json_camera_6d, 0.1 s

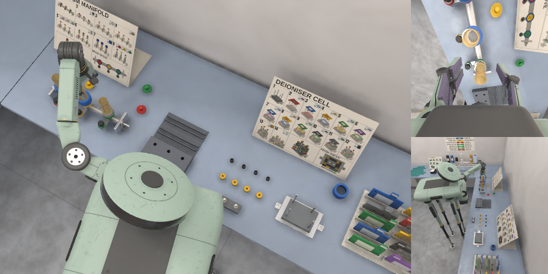R -459 -196 1781, 1 39 92, 64 -71 30, 71. Base. Camera 1771, -2 -40 -92
{"arm": {"position": [-0.459, -0.196, 1.781], "rotation": [-0.766, -0.587, 0.261, 0.642, -0.707, 0.296], "gripper": 0.071}, "base": [0.000, 0.000, 0.000]}

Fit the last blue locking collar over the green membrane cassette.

{"arm": {"position": [-0.405, -0.180, 1.767], "rotation": [-0.842, -0.487, 0.233, 0.539, -0.777, 0.325], "gripper": 0.071}, "base": [0.000, 0.000, 0.000]}
